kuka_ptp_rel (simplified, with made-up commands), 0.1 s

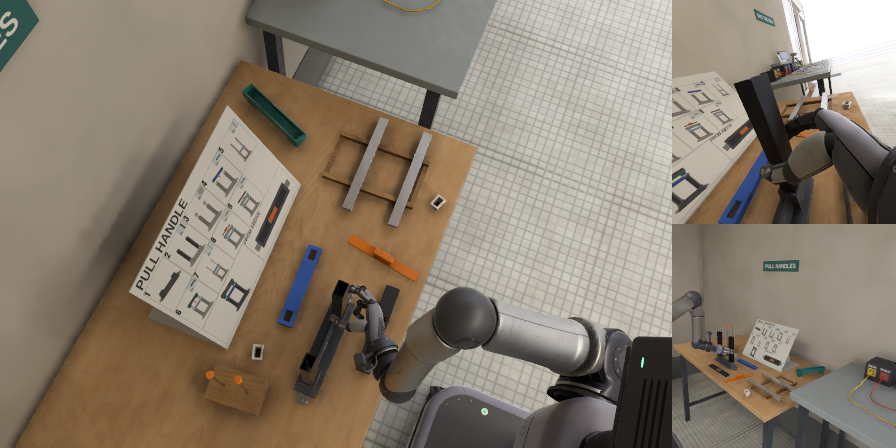R joints 124 -11 22 117 -114 -84 -121, 515 -124 117, 92 -8 -38, -5 -99 9, 48, tips 11 9 104, 17 70 106, 4 70 106, -9 34 55. Torso joints 676. Base. Camera 411 181 1349, 14 -35 -93, -92 -39 1

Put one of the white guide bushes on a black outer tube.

PTP_REL {A1 1.97, A2 0.84, A3 2.34, A4 1.51, A5 2.99, A6 0.12, A7 -1.01}
GRIP(32.6)
